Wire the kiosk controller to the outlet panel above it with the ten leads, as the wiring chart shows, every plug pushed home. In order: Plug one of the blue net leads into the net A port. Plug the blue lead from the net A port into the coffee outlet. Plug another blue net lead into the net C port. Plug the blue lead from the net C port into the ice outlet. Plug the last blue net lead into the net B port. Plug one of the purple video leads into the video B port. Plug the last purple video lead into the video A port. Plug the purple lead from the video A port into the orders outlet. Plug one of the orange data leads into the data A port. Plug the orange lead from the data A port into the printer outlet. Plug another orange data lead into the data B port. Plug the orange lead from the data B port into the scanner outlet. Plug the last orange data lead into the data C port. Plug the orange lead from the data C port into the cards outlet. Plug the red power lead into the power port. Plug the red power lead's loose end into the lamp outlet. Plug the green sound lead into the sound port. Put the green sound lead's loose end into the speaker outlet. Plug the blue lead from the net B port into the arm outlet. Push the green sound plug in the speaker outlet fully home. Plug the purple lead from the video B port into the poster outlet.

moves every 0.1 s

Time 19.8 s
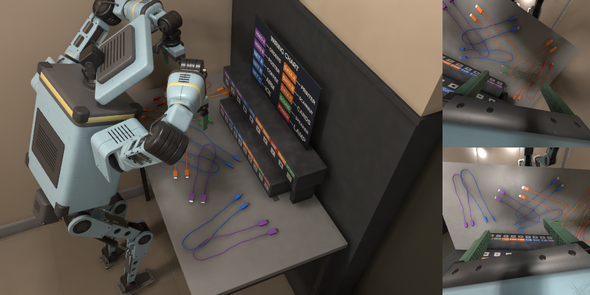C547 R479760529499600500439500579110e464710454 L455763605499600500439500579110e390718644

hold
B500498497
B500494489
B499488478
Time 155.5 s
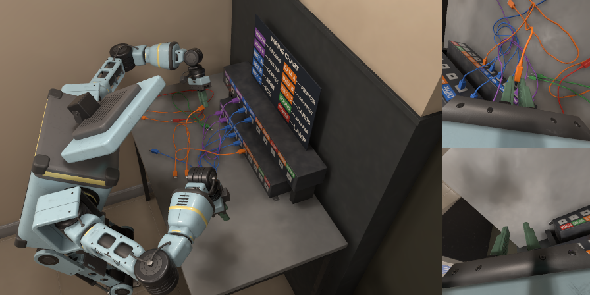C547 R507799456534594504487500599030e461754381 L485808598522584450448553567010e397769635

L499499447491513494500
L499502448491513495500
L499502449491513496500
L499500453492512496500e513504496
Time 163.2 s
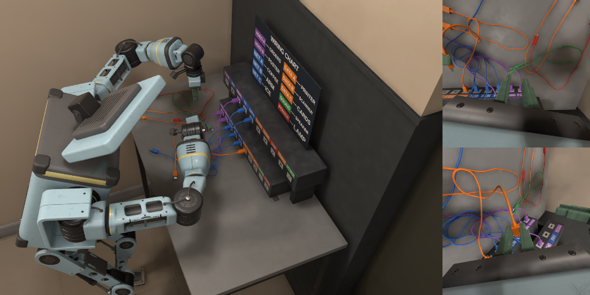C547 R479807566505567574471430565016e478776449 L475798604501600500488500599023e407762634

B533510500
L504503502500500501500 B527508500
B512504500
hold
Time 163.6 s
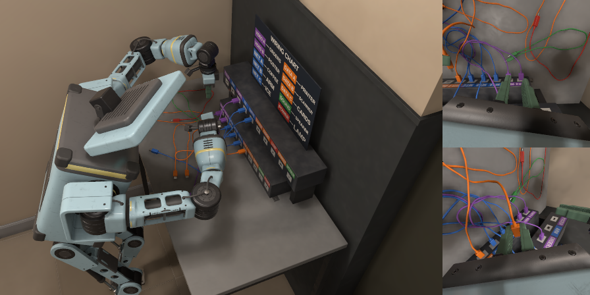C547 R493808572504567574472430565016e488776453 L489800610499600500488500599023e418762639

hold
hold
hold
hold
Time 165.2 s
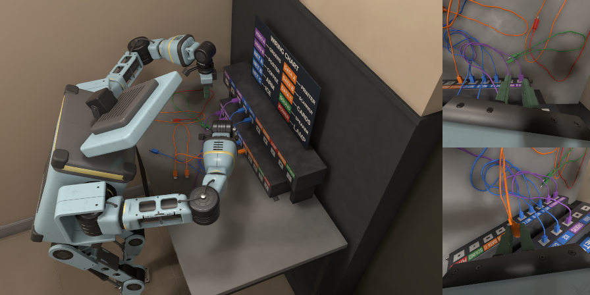C547 R511806545512586550466456583016e490765441 L487799610500600500488500599023e417762638

R531499456484500494500
R530499454484500494500e499483487
R530497453485501493500
R531497455486501493500
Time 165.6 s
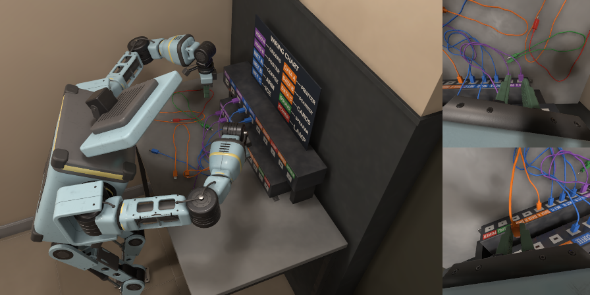C547 R525805525521593529463480591016e489758435 L487798610500600500488500599023e417762638

R535499463486501494500
R540499472488500495500
R539502486492500497500
R535505497496500498500e500501523
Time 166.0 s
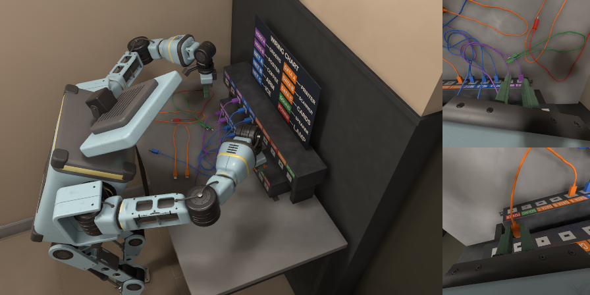C547 R541805512527595514462498593016e489757437 L487799610500600500488500599023e417762638

R528506504498500498500
R520505507
R511503506
hold
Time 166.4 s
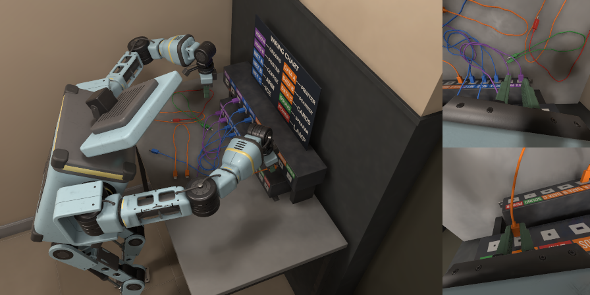C547 R550807514529595512462500593016e489758445 L487799610500600500488500599023e417762638

hold
hold
R502500502
R504500504499500499500
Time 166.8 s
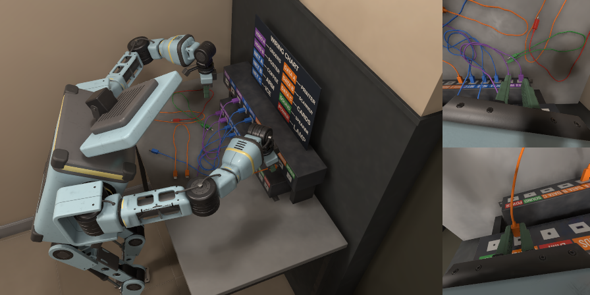C547 R551807515529595512462500593016e489758446 L487799610500600500488500599023e417762638

R504500504
R505500503
R506500502
R506500502
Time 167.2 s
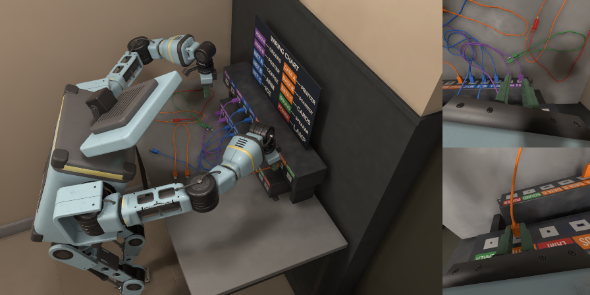C547 R553807516530595511462501593016e488759450 L487799610500600500488500599023e417762638

R507500503
R508500504
R508500504
R508500503
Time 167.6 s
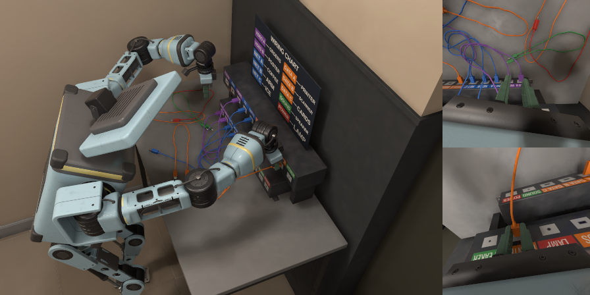C547 R555807517529595510462501593016e487760454 L486798609500600500488500599023e417762638

R507500502
R505500502
hold
hold
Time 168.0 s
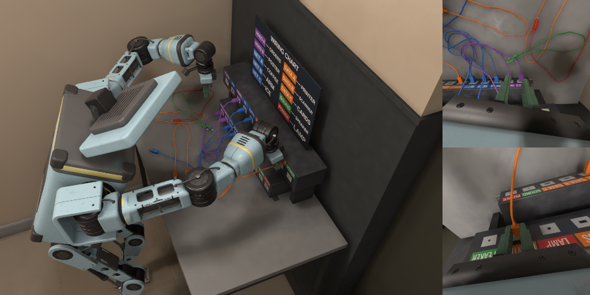C547 R555807517529595510462501593016e487760455 L486798609500600500488500599023e417762638

R502500501
R498500499
hold
hold
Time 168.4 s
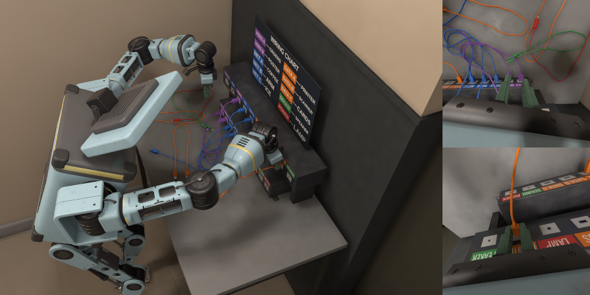C547 R555807517530595511462501593016e488759452 L487799610500600500488500599023e417762638

hold
R498499500500500501515 L499500500500500500507
R498499500500499501514
hold
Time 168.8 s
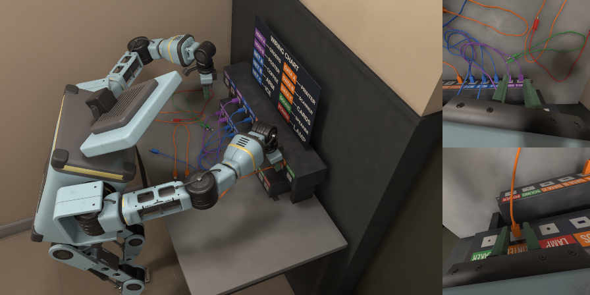C547 R555807517529595512461501592030e488759452 L486799610500600500488500599030e417762638

hold
R499496499 L499502494500504499500
R497486498 L497506484500511498500
R488480494 L493510471500519496500
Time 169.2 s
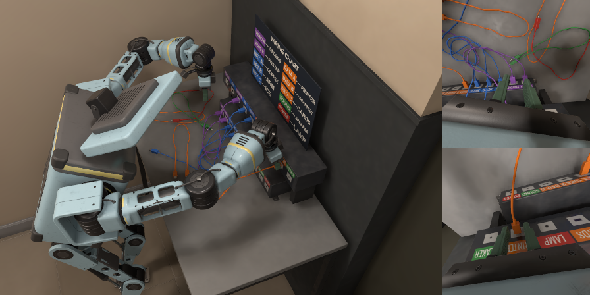C547 R553803516529595512461501592030e488758451 L486800605502600500499500600030e417762639

R474480488500501500500e503483468 L490515460500526494500
R468484479500503500500e502483457 L488517452499531493500
R469486469500506500500e500487453 L487518449498533493500
R474487462500509500500e497488453 L488518449497533494500
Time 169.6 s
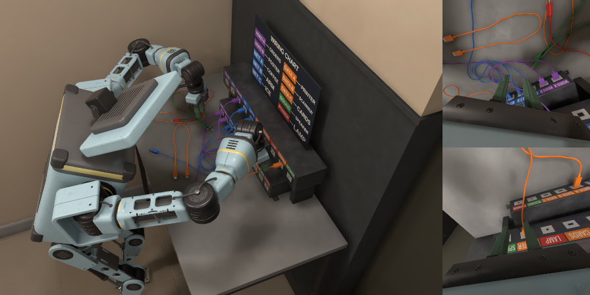C547 R541796506531595510467501595030e488751434 L480808584512599495544499590030e417765639

R477488459501510500500e494489453 L487519448496534495500
R481487459501510500500 L487518448495534495500
R483487459501511500500 L486518448494533495500
R486489465500510500500 L486518448494533495500e520508491
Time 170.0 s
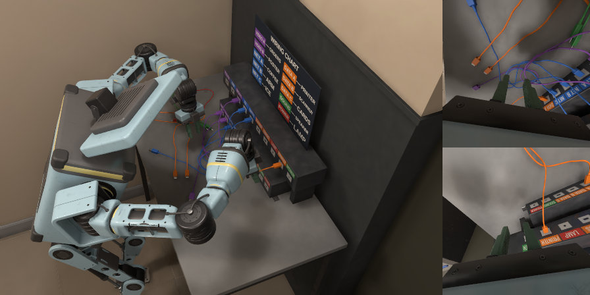C547 R533791488533594506482500598030e485748415 L474816562513597481582500557030e423768636

R491492474500507500500 L485518447494533496500e524508489
R495495484500504500500 L485519450494532498500e527511486
L486521453493530499500e527515484
R500500499 L489522464494523499500
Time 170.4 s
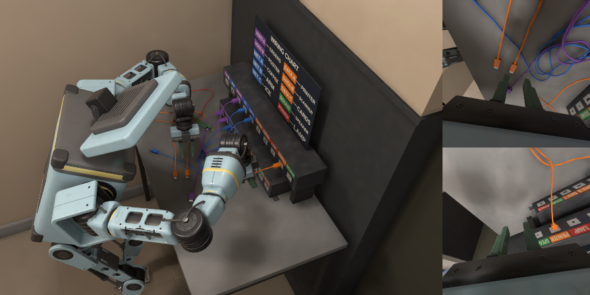C547 R531789483534594505487500599030e483746409 L468825540504595468599500514030e435773630

L494523481497513499500
L498518494
L500509499500501500500
hold
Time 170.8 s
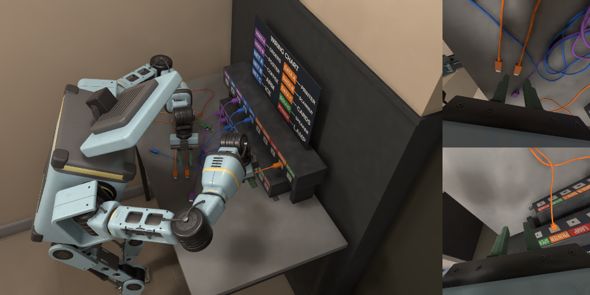C547 R531789483534594505487500599030e483746409 L467831537502594466600500506030e438778628

hold
hold
L501508499
L501516497499500500500
L501522497
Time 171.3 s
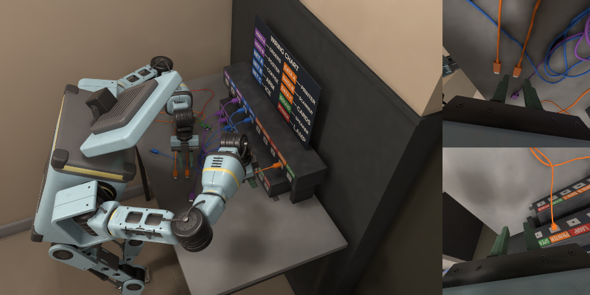C547 R531789483534594505487500599030e483746409 L467834537502594466600500506030e438780627

L501523498500501500500
L501520499
L500515500
L500509500
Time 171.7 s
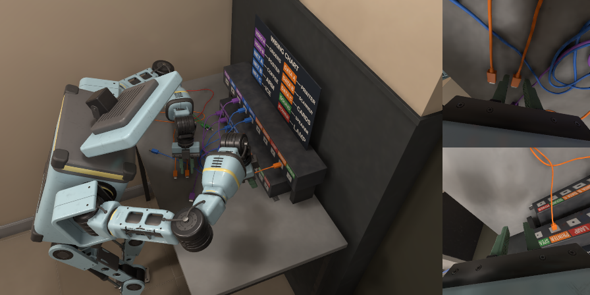C547 R531789483534594505487500599030e483746409 L467843536502594466600500505030e438784626

hold
hold
hold
L500501500500500500470
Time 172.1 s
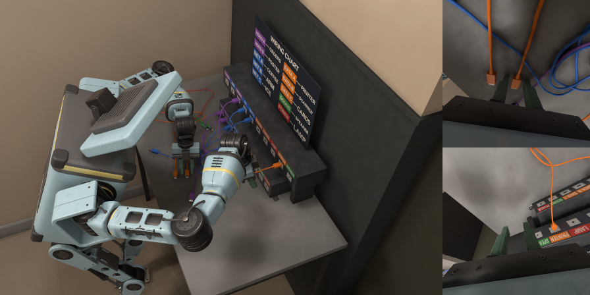C547 R531789483534594505487500599030e483746409 L467843536501594466600500505030e438784626

hold
hold
hold
hold
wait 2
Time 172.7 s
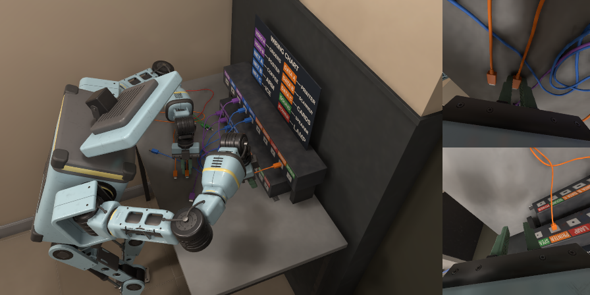C547 R531789483534594505487500599030e483746409 L467843536501594466600500505016e438784626

L501489500
L502476500500498500500e502486501
L508464500500491500500e503479502
L516459501500483500500
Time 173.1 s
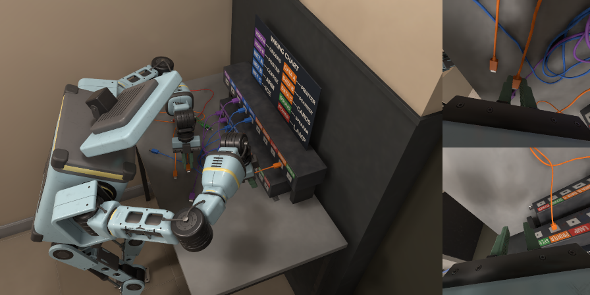C547 R531789483534594505487500599030e483746409 L470832536505594466599500514016e439779627

L524466502500475500500
L531477503500468500500
L533484504500465501500
L534484504500465500500
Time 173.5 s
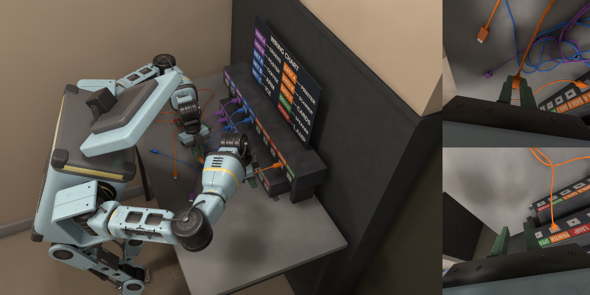C547 R531789483534594504487500599030e483746409 L483821538519594472581501558016e442774625

L534484505500464500500e514489489
L533484505500464500500e516487487
L533486505500464500500e517489485
L532488505500464500500e518492482
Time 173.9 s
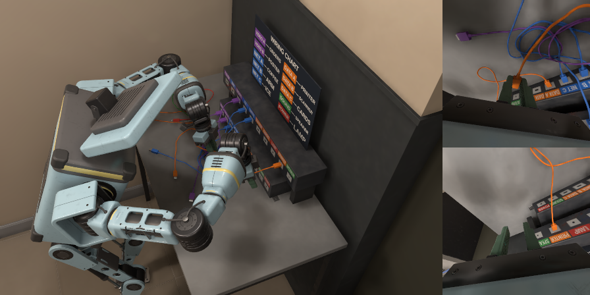C547 R531789483534594504487500599030e483746409 L498815540531594487540500592016e449770619

L532491505500465500500e518493481
L532496505500465500500e518495480
L531500505500464500500e518497478
L530503505500466500500
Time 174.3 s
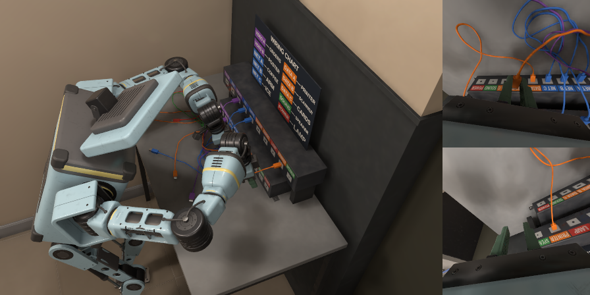C547 R531789483534594505487500599030e483746409 L511814542533594504487500599016e457767610

L527513506500472500500
L523522506500480500500
R500500500 L517526505500489500500
L512527504
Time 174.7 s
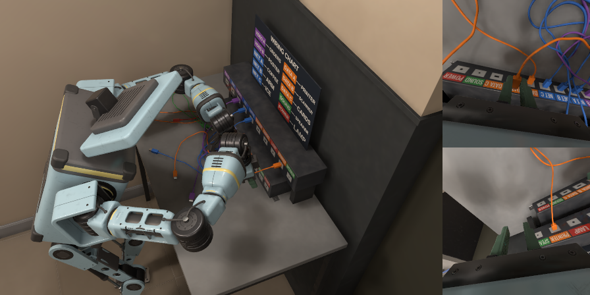C547 R531789483534594504487500599030e483746409 L521823545530595513462500593016e462771603

L509526504
L508526504e500510499
L507524503
L506520502
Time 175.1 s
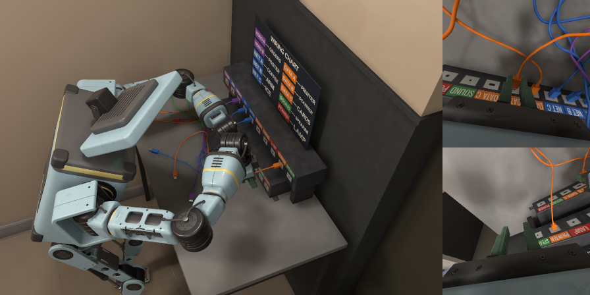C547 R531789483534594505487500599030e483746409 L524834546530595512462500593016e462776602

L504511501
L501504501
hold
hold
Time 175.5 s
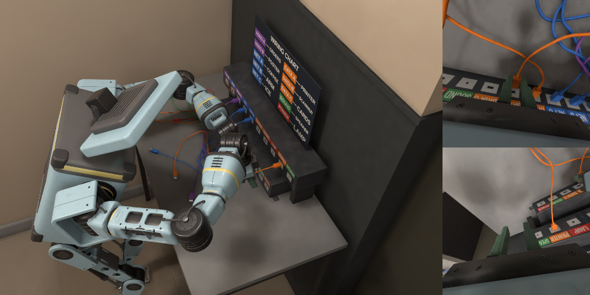C547 R531789483534594505487500599030e483746409 L525836546530594512463500593016e462778601

L504499501
L509499503
L509499503
L507500502
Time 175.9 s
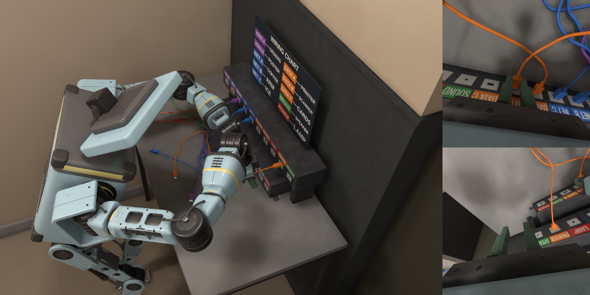C547 R531789483534594505487500599030e483746409 L528836547530595512463500593016e463778601

L507500502
L508500503
L509500504
L509500504
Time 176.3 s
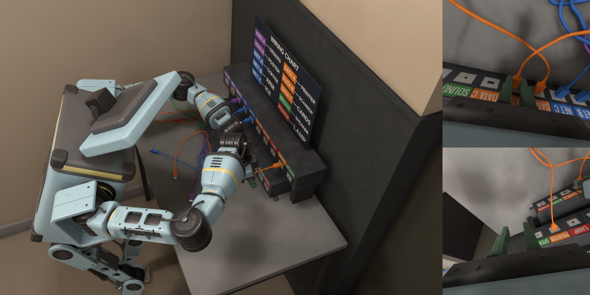C547 R530789483534594505487500599030e483746409 L529836548529595512463500593016e463778600

hold
hold
L501500501
L498500499
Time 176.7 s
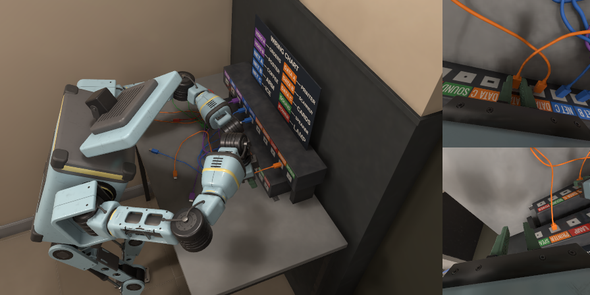C547 R531789483534594505487500599030e483746409 L529836548530595512463500593016e463778600

L497500499
hold
hold
L498499499500500501515
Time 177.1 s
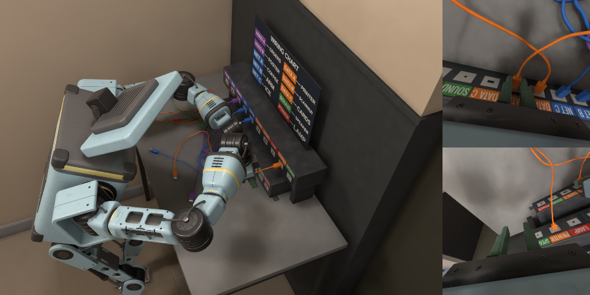C547 R531789483534594505487500599030e483746409 L529836548531594512463500593017e463778600

L498499499500500501514
hold
hold
R501500498 L500499500
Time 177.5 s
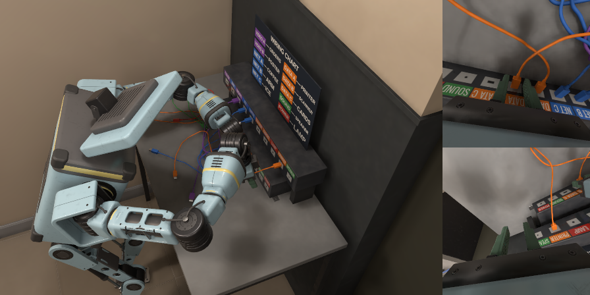C547 R531789483534594505487500599030e483746409 L529835548530595512463500593030e463778600

R504500489 L498488500
R508500478 L496475499e500485503
R512500468 L491462496e500478503
R514500462 L485454493e498477505
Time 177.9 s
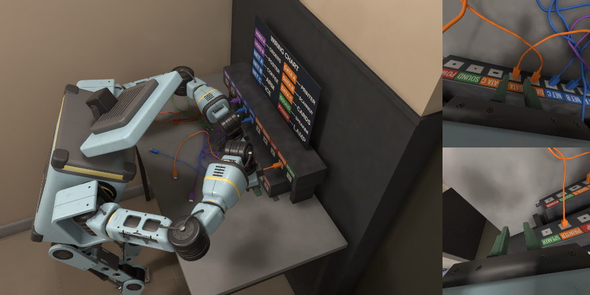C547 R535789472534594505487500599030e481748403 L526823547531594512463500593030e463772601

R512499466 L482451493e499476502
R508500476 L482455493e498477502
R504500488 L486464495
L490475497
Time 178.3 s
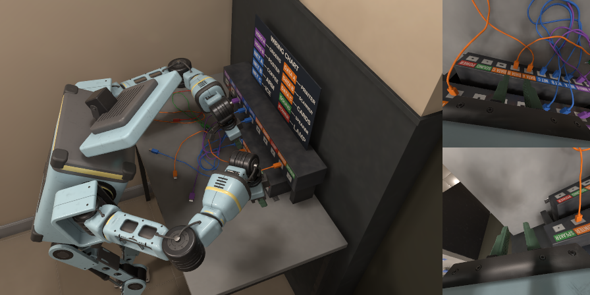C547 R538789463534594505487499599030e478749396 L519805544531594512463500593030e462763602

L495487498
hold
hold
L500500500
hold
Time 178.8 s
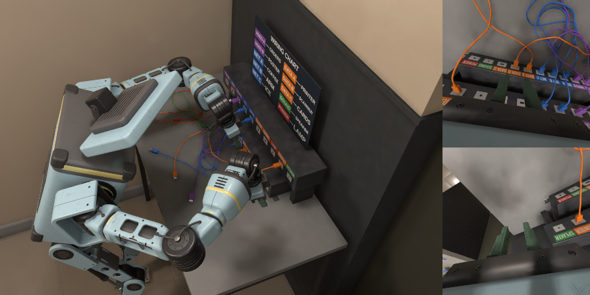C547 R538789463534594505487500599030e478749396 L518803544530595512463500593030e462761602

B500497506
B500491516
B501484528
R501500498 B502479539
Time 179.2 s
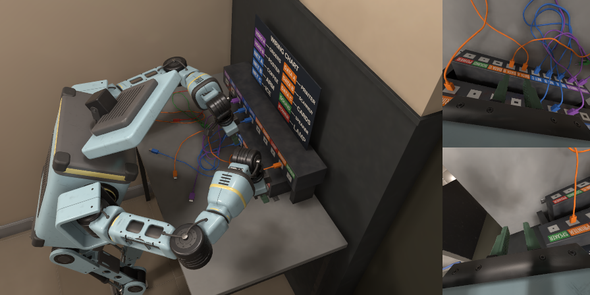C547 R540789468533594506482500598030e483749397 L516803547529595514457500590030e458761602

B503474548
B504470556
B504467561
B504466564
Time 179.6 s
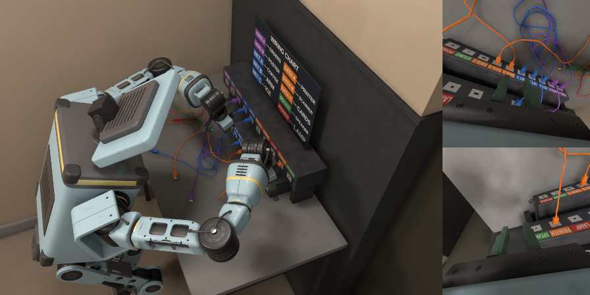C547 R546789482532594512465500594030e501749402 L509803556527595519442500582030e443761600

B504465564
B504466564
B504468561
B503471555
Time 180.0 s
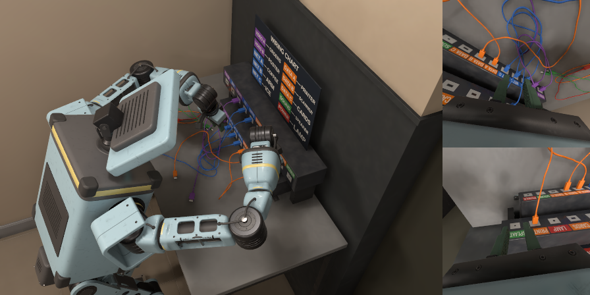C547 R550789499529594518448500585030e521749412 L499803564523595524428500569030e426761595

R500500501500500499500 B503475546
B502480537
B501486527
B501492515
